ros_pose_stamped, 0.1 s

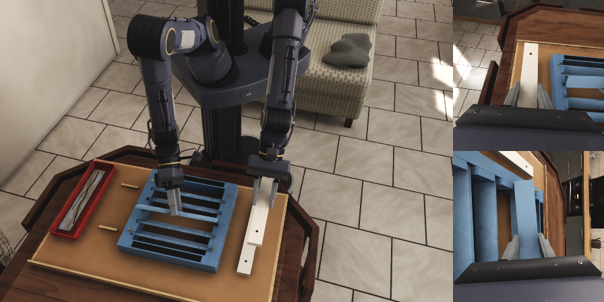R 420 -484 842, 73 -28 -62, 49 -41 77, 39. L 556 -281 897, 47 -46 -75, -70 -71 0, 35. Base. Camera 1010 -652 1749, -58 33 -74, 51 86 -2
right_pose: {position: {x: 0.4204, y: -0.4841, z: 0.8420}, orientation: {x: 0.791, y: 0.430, z: 0.283, w: 0.331}}
right_gripper: {position: 0.0387}
left_pose: {position: {x: 0.5559, y: -0.2806, z: 0.8973}, orientation: {x: 0.865, y: -0.355, z: 0.329, w: 0.134}}
left_gripper: {position: 0.0348}
base: {forward: 0.0000, left: 0.0000, turn_left: 0.000}

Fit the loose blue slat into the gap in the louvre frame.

right_pose: {position: {x: 0.4218, y: -0.4859, z: 0.8403}, orientation: {x: 0.791, y: 0.429, z: 0.283, w: 0.331}}
right_gripper: {position: 0.0005}
left_pose: {position: {x: 0.5561, y: -0.2808, z: 0.8973}, orientation: {x: 0.865, y: -0.355, z: 0.329, w: 0.134}}
left_gripper: {position: 0.0254}
